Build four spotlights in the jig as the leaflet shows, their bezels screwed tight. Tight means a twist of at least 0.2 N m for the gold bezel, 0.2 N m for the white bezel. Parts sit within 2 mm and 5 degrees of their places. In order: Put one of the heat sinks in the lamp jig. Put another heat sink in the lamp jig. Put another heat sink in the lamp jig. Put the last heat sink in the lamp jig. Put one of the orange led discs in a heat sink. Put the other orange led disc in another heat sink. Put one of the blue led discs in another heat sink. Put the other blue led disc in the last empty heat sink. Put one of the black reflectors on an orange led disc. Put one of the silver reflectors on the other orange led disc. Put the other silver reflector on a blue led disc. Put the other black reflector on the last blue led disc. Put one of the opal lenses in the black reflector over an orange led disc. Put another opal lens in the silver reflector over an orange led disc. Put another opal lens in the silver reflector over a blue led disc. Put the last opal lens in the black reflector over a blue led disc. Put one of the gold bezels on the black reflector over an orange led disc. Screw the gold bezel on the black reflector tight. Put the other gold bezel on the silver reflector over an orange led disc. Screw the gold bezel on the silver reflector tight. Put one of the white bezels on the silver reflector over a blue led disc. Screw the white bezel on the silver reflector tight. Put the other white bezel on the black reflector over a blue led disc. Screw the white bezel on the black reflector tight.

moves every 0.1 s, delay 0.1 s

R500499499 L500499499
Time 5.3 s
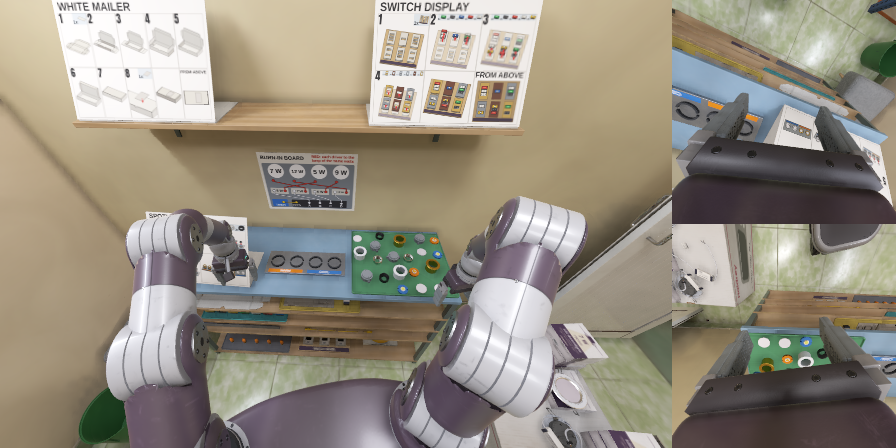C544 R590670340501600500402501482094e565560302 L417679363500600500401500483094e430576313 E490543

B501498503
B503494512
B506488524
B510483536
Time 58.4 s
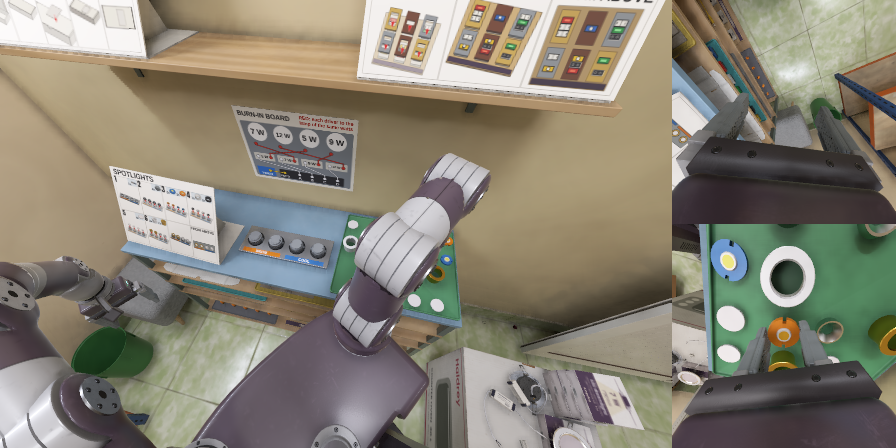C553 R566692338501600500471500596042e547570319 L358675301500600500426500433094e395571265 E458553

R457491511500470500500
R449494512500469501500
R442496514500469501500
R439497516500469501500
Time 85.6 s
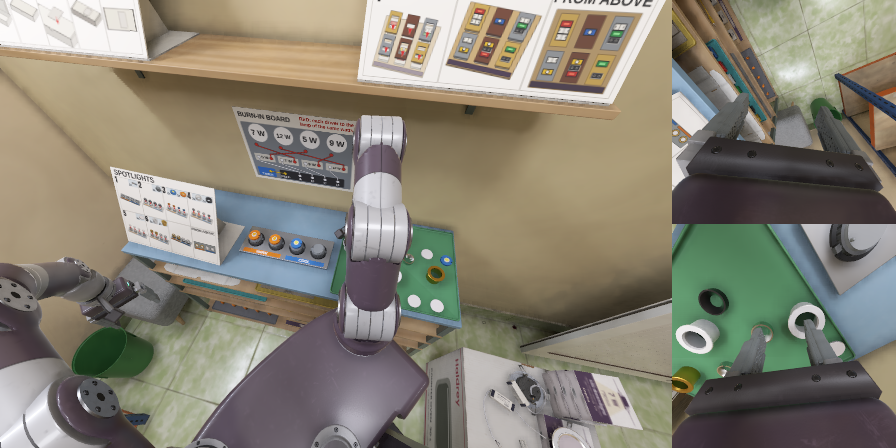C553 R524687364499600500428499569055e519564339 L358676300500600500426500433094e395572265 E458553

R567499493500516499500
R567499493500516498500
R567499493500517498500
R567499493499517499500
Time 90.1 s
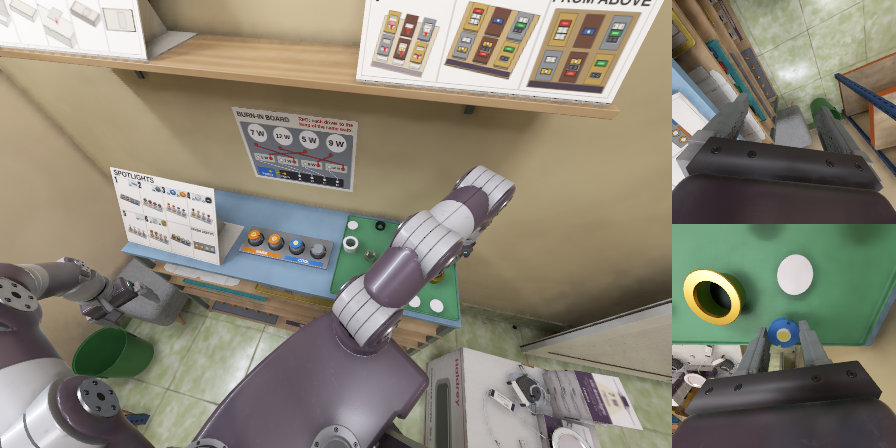C553 R603695355501600501502499600042e569584328 L357676301500600500426500433094e394572265 E458553

R451485503500495501500
R442490503500495501500
R435493503500496501500
R432496503500496501500
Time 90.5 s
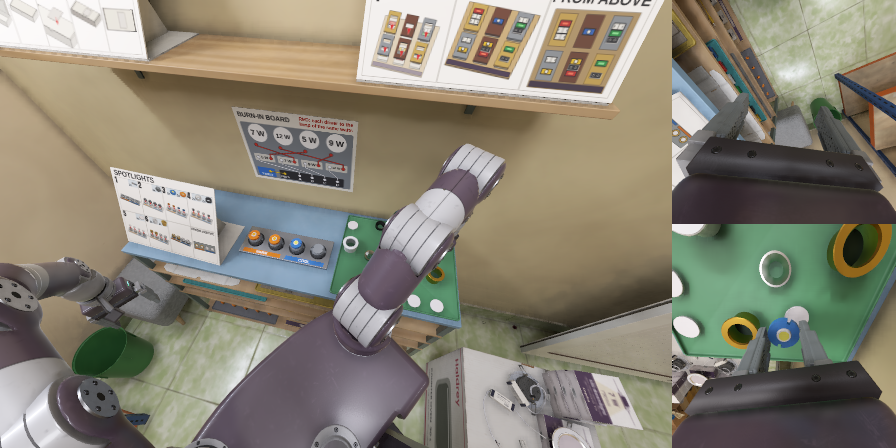C553 R581689357501600501495499600042e555571331 L358676301500600500426500433094e395572265 E458553

R430497503500495501500
R429497503500495501500
R429497503500496501500
R430497503500496501500
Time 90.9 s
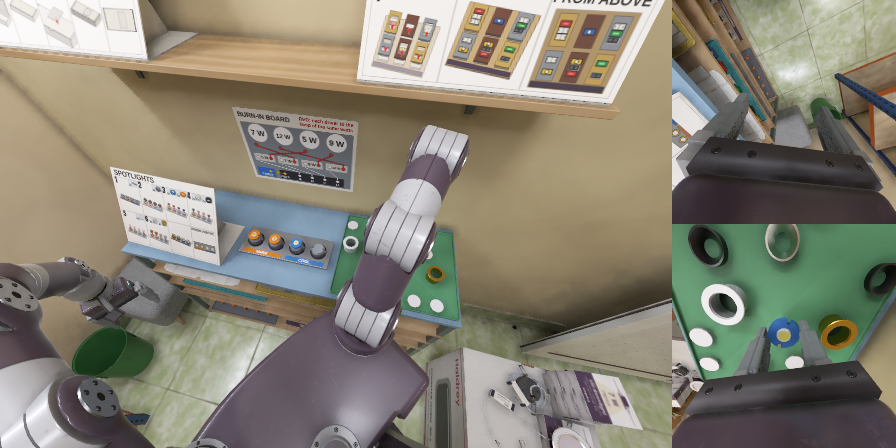C553 R552688359501600501488499599042e537566335 L358676301500600500426500433094e395572265 E458553

R430497503500495501500
R429497504500495502500
R429497503500496502500
R430497503500496501500
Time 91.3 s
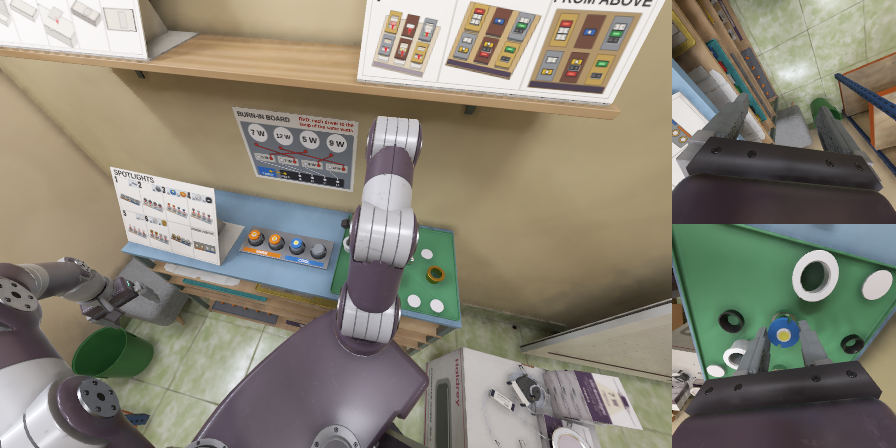C553 R527687361501600501482499598042e522564338 L358676301500600500426500433094e395572265 E458553

R434497503500495501500
R438498503500495502500
R447498503500496502500
R457499502500496501500
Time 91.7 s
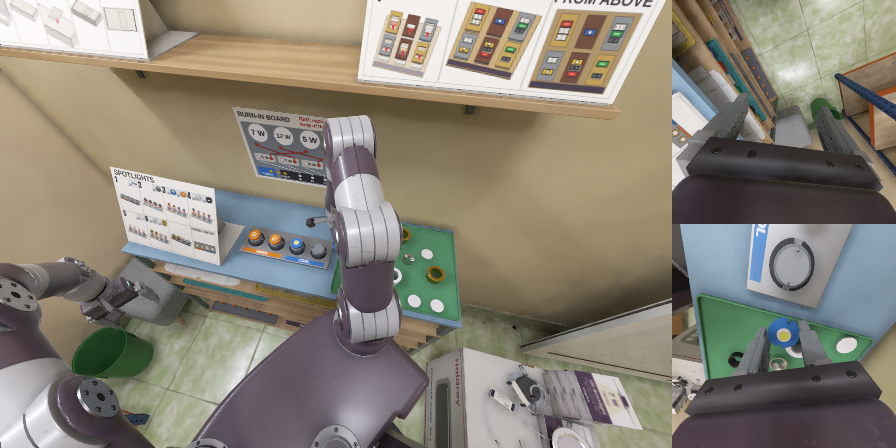C553 R500686363501600501476500597042e504564337 L358676300500600500426500433094e395572265 E458553

R469501501500496501500
R478503500500497501500
R487503501500498501500
R494504500
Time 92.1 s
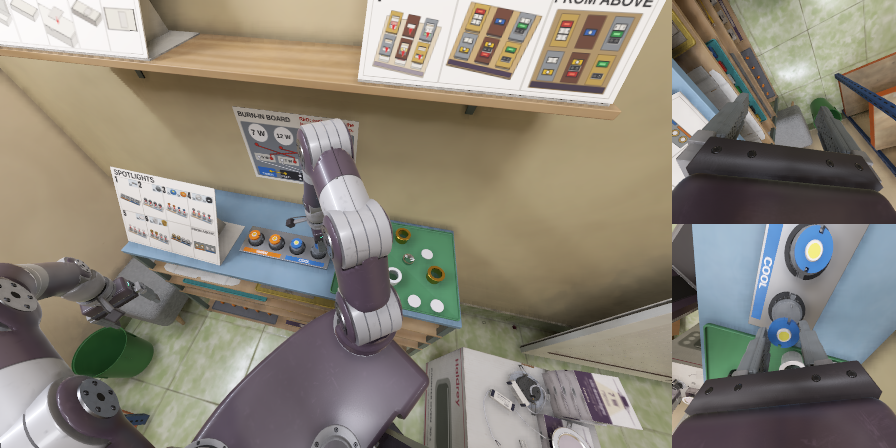C553 R485686364501600501471500596042e495566337 L358676300500600500426500433094e395572265 E458553

R498505500
R500507500
R501506499
R501503499
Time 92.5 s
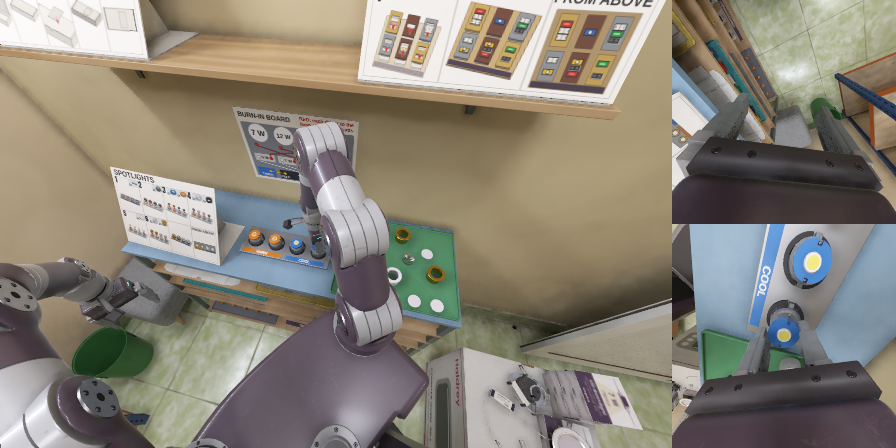C553 R484689365500600500470500595042e493568338 L358676300500600500426500433094e395572265 E458553

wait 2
R500499499
hold
R500501500
R501505501
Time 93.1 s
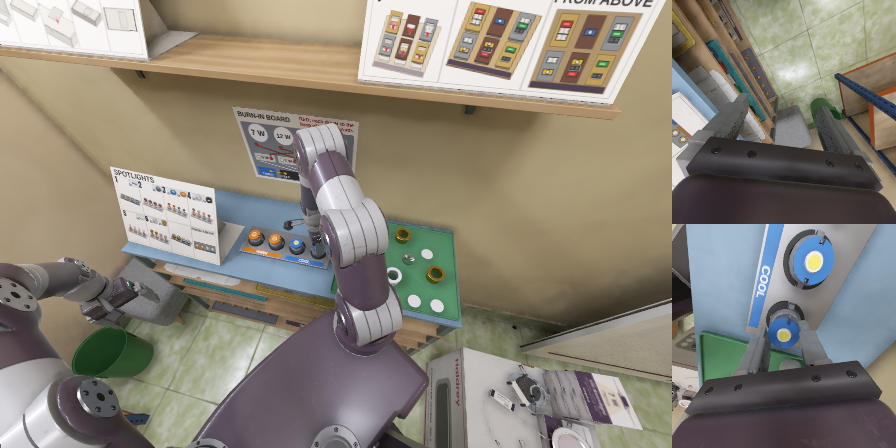C553 R484690365500600501470500595042e493569339 L358676300500600500426500433094e395572265 E458553

R501507501
R501508500
R500506499
R500504499
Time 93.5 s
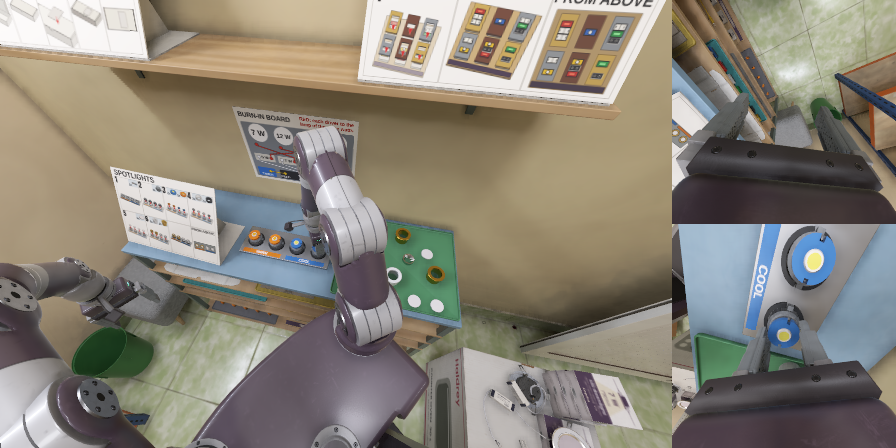C553 R484693365500600500470500595042e492572340 L358676300500600500426500433094e395572265 E458553

hold
hold
R501500499
hold
